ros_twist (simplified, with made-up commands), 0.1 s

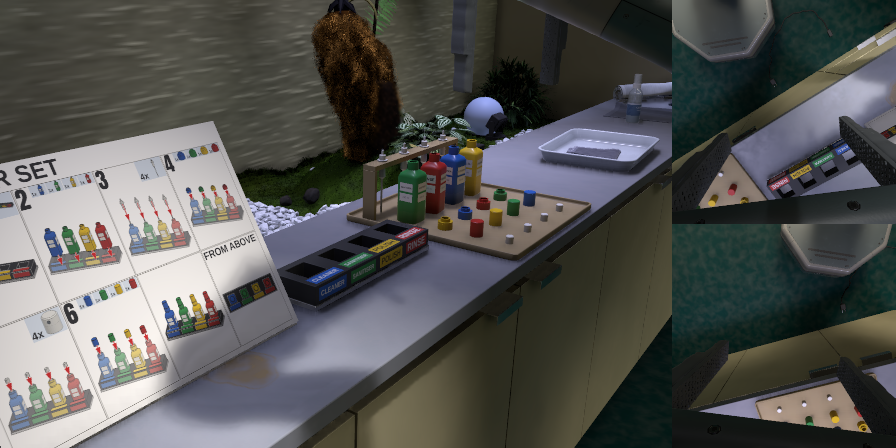R 479 -201 310, 0 0 -100, 0 100 0, 128. L 436 287 338, 0 0 -100, 0 100 0, 128. Base. Camera -259 915 458, 83 -46 -32, -49 -87 1

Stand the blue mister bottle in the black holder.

right_twist: {linear: {x: 0.003, y: -0.006, z: -0.003}, angular: {x: 0.00, y: 0.00, z: 0.00}}
right_gripper: {position: 0.128}
left_twist: {linear: {x: 0.003, y: -0.006, z: 0.000}, angular: {x: 0.00, y: 0.00, z: 0.00}}
left_gripper: {position: 0.128}
cmd_vel: {linear: {x: 0.125, y: -0.123}, angular: {z: 0.07}}
